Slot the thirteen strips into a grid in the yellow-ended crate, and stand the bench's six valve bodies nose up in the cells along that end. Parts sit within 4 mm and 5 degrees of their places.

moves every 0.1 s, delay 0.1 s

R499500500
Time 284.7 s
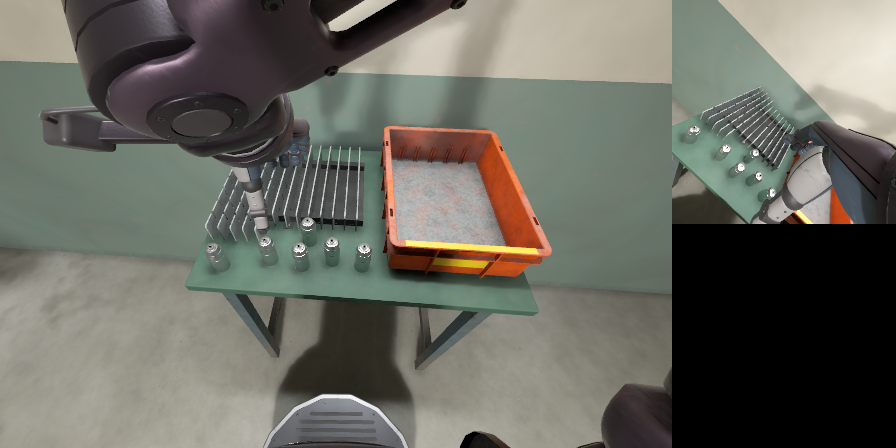C552 R482554306500600500501500600081t513490603i518589604m503590605r489590602l476588586e545486276 E500552

hold
Ri501500500r500491501l500498501
Rm501500500r500464495l502480506
Ri502500500m502500500r502446473l505455497
Rr502456456l506448473
Rl504467460
Rl502489468
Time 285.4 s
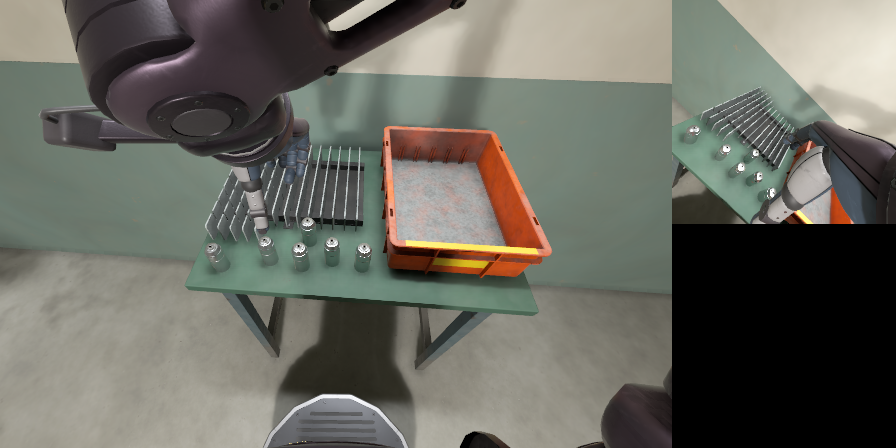C552 R482554306500600500501500600081t513490603i520589604m505590605r491534569l482535574e545486276 E500552

Rl500500488
Rr500500498l501500498
R499498499r500500498l500500498
R499492499l500500498e500492500
R499485500r500500498e500484500
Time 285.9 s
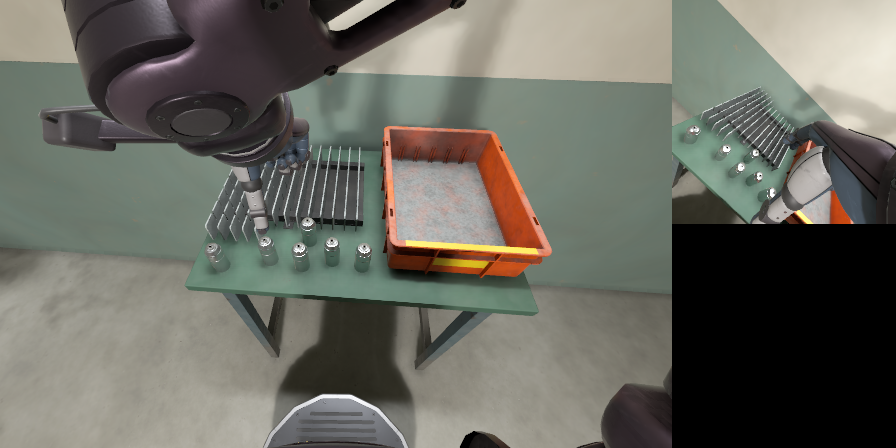C552 R482554305500600500501500600081t513489603i520589604m505590605r491533558l482532551e546485276 E500552

R499479500l500500499e500479500
R499474499e502478499
R499473499r500501499e502478499
R499477500e501478499
R500480500e500479500
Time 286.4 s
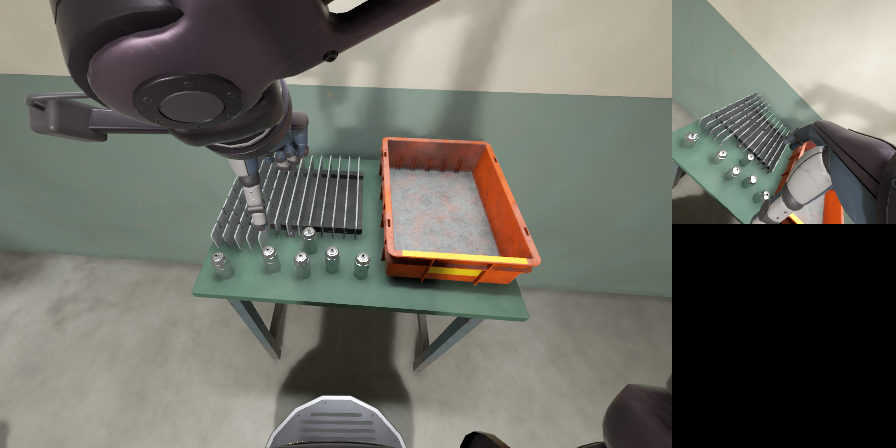C552 R482552305500600500501500600081t513489603i520589604m505590605r491533556l482532550e546484276 E500552

R499480500e500479500
R499480500e500479501
R499479500e500478500
R499479499e500478500
R499478499e500478500
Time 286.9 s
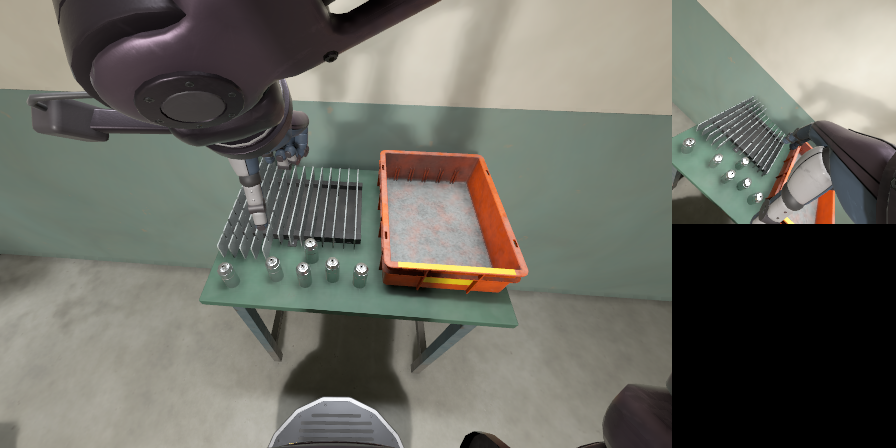C552 R482553306500600500501500600081t513489603i520589604m505590605r491534556l482532550e546484276 E500552

R499482499e499479501
R499489500e498483502
hold
hold
hold
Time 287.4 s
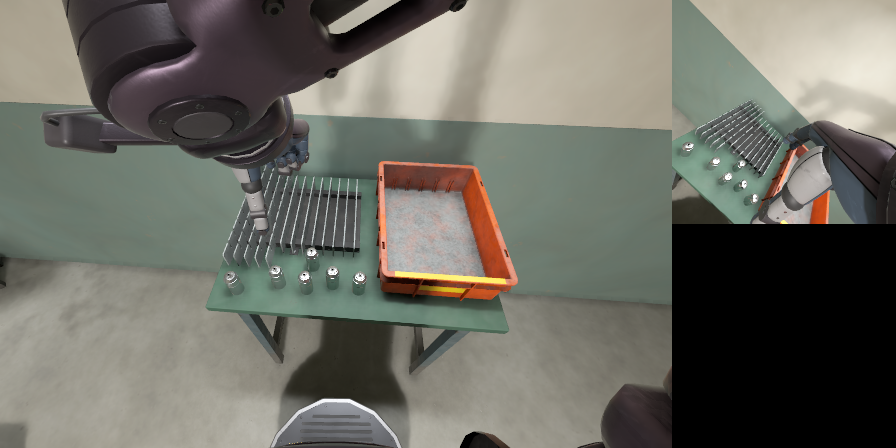C552 R482555306500600500501500600081t513489603i520589604m505590605r491534556l482532550e545486276 E500552

hold
hold
B502500503
B512502514
B526505530
